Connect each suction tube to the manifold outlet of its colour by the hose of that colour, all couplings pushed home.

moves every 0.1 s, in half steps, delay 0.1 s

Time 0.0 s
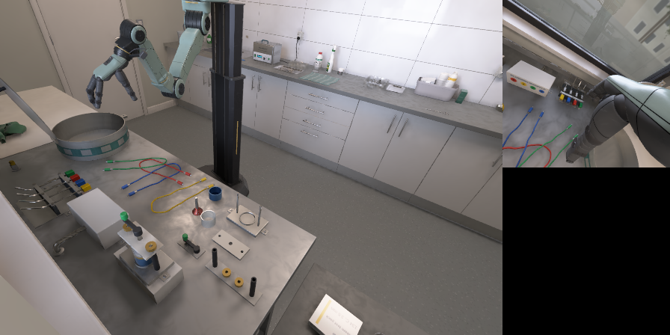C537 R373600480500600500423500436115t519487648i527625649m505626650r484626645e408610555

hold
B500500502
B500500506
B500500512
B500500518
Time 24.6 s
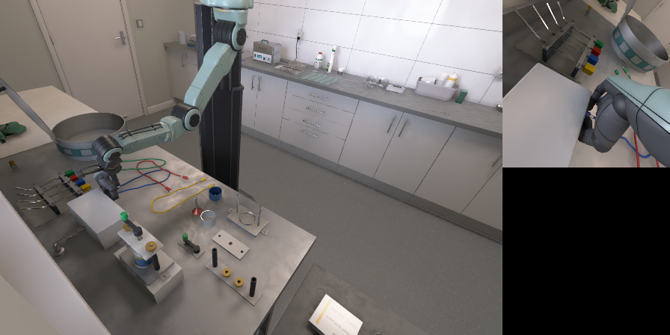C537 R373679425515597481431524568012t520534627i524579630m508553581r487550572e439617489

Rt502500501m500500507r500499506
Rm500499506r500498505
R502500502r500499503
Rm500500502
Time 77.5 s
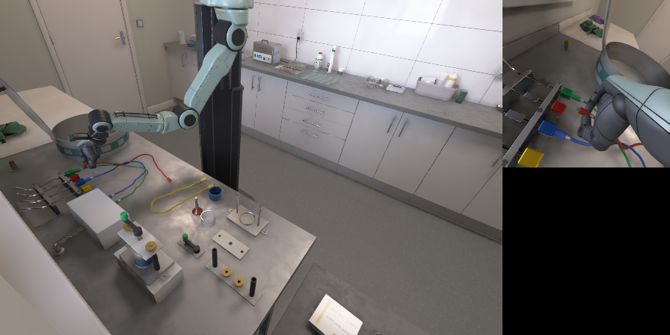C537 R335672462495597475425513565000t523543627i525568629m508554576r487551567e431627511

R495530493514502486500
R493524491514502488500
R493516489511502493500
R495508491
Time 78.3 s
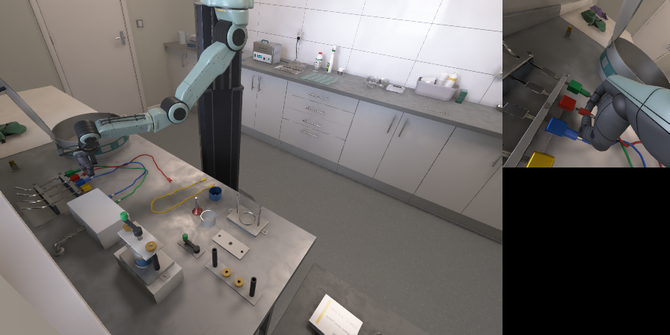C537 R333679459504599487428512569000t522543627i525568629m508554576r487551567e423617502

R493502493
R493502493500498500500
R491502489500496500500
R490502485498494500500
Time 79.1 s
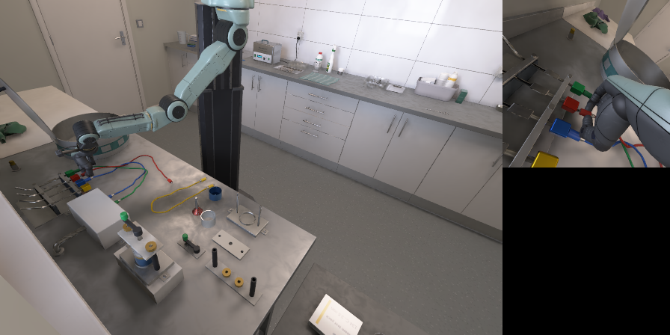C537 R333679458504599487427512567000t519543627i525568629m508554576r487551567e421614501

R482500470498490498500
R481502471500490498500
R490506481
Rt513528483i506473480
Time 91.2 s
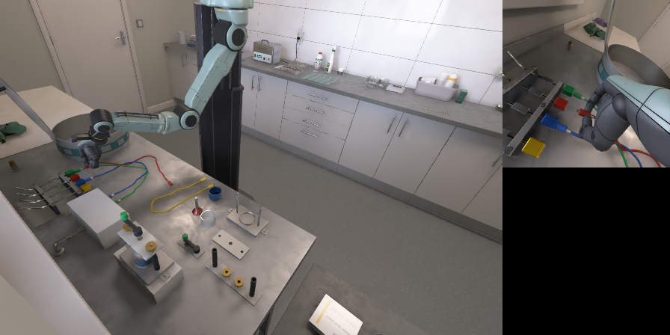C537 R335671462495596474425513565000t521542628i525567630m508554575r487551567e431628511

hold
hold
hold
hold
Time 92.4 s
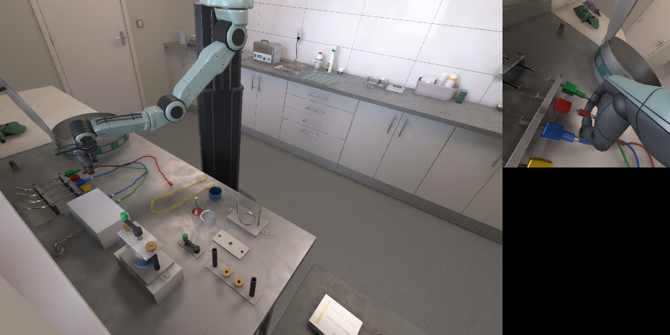C537 R334678460507600493435510575000t521542628i525567630m508554575r487551567e418609497

R495500491
hold
hold
hold
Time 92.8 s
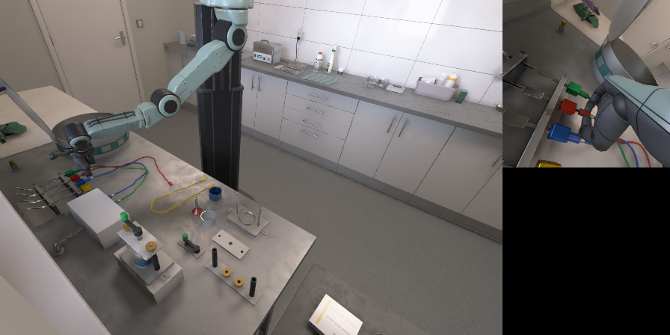C537 R333678459508600495435509576000t521542628i525567630m508554575r487551567e417606496

hold
R498500500498494500500
R498500498498490502500
R498500498498494502500
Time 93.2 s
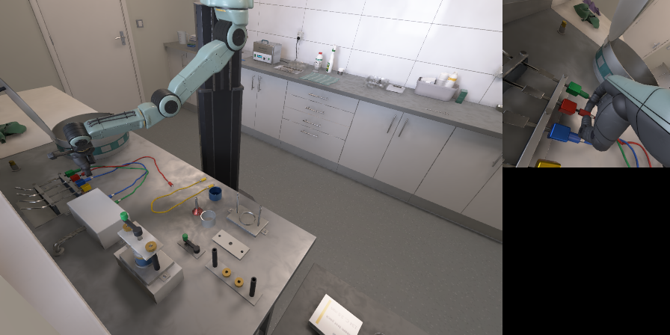C537 R333678459508599495433510574000t521542628i525567630m508554575r487551567e418608497

R497500496498498502500
R497500496498500502500
R497500496
R497502496
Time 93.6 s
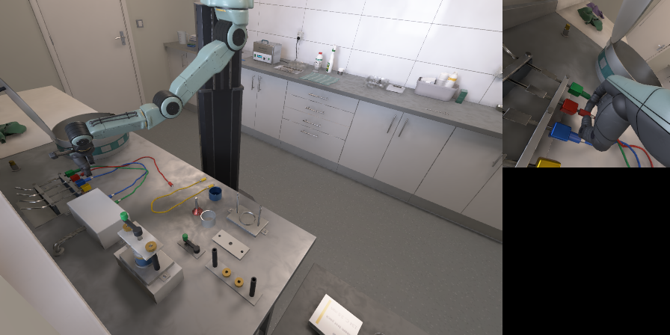C537 R332678458507600493432510572000t521542628i525567630m508554575r487551567e418609497

hold
hold
R497500496498500502500
R495502493498500504500
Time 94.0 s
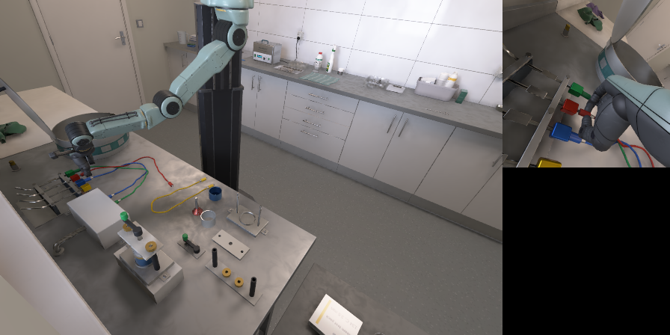C537 R332678458507600493432510573000t521542628i525567630m508554575r487551567e418608497

R495502493498498504500
R493502491496496503500
R493502489
R492502487498496502500
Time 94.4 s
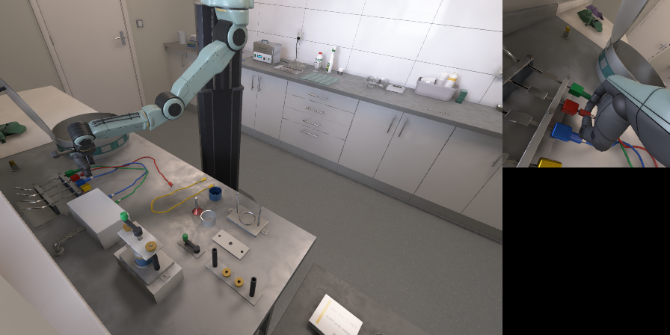C537 R332679458504599491431510572000t521542628i525567630m508554575r487551567e419611498

R492502487
Rt506529481
hold
hold
hold
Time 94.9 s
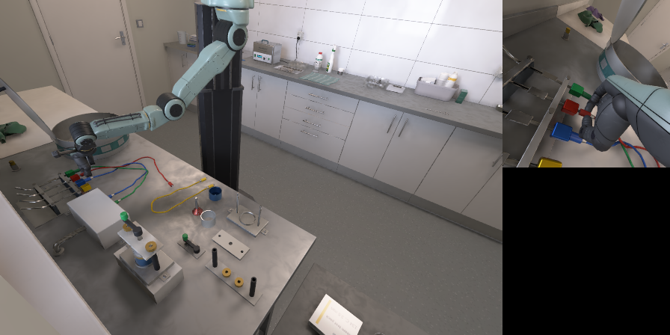C537 R332679458503599490431509572000t520543627i525567630m508554575r487551567e420612499

hold
R495500491504494499500
R497498494508492497500
R499498494508494499500
R501498494508494501500
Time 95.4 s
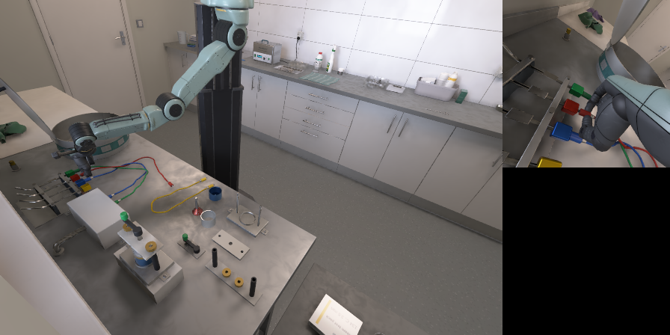C537 R332678458504600494430507571000t520543627i525567630m508554575r487551567e420611498

R499498492
R495500489502496500500
R494500485500496500500
R494500483500494500500
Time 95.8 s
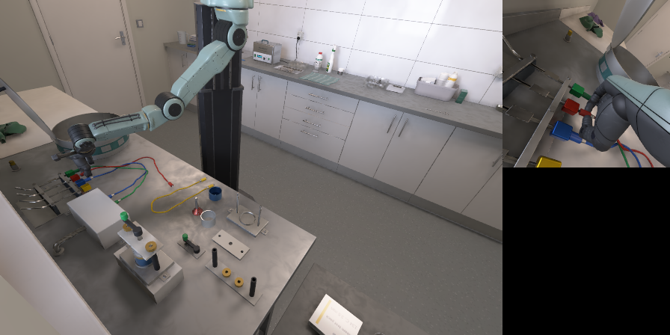C537 R332678458503600497428505570000t520543627i525567630m508554575r487551567e420610497

R494500483
hold
hold
R494500483498504500500
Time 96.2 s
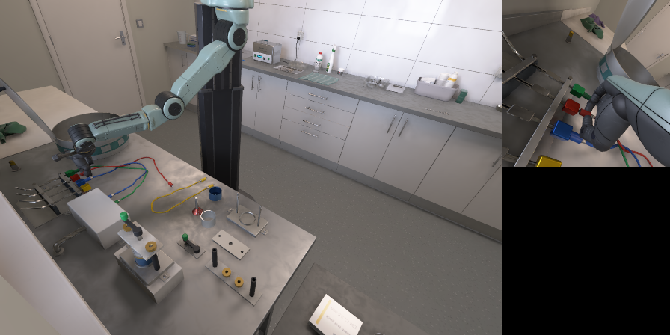C537 R331678458503600497427504569000t520543627i525568630m508554575r487551567e420610497

R496500483498508500500
R496502483500508500500
R494502481498506502500
R493500479498504502500
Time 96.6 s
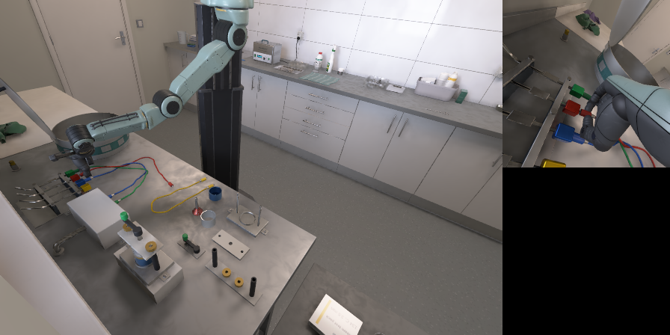C537 R331678457502600495433505574000t518544627i525568630m508554575r487551567e418607495

R493502477
R491502475
R491502475498498502500
R491502473
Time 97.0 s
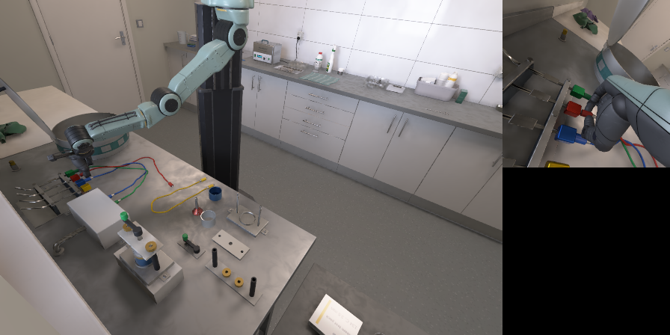C537 R331678456501600495434505575000t516544626i525568630m508554575r487551567e417605494

R489502472
hold
hold
R495502477t511526484i507472479
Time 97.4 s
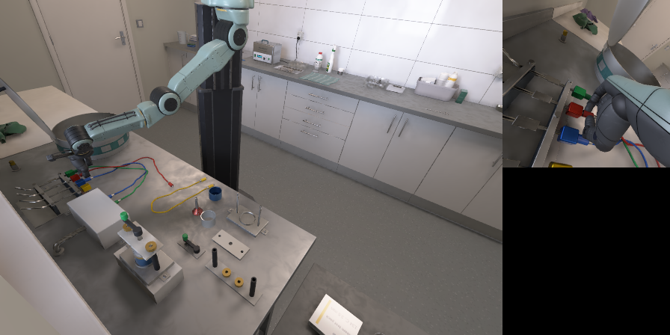C537 R330678456500600494434505575000t515545626i525568631m508554575r487551567e417604493

hold
hold
R495504479496496501500
R495504479494496501500
R495506477494496501500
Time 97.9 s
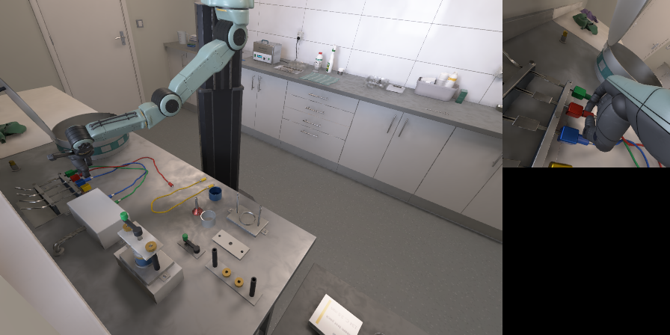C537 R330678455499600492434505575000t515545626i524568631m508554575r487551567e417605494

R493506477496496501500
R493506475
R491506473498498500500
hold
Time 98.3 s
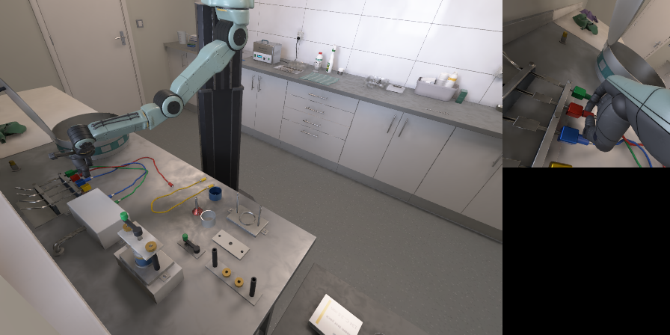C537 R330678455498599490434506575000t515545626i524568631m508554575r487551567e419608495

hold
R491506473502494500500
R492504471504492500500
hold
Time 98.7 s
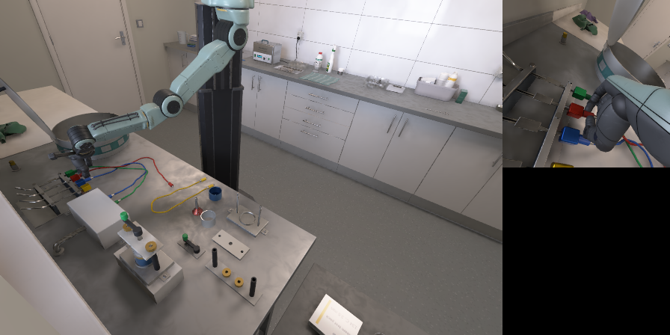C537 R330678455497600491434505575000t514545626i524568631m508554575r487551567e418607495

R493504473
R491504473
hold
R492506471
